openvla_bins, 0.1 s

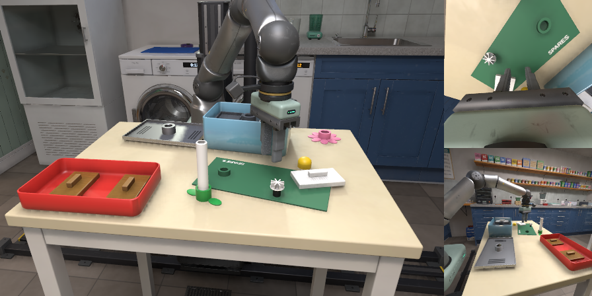R 105 9 687, 1 91 41, -43 -37 82, 31. Camera 360, -1 -91 -41

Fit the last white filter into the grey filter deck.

146 130 125 128 141 133 71
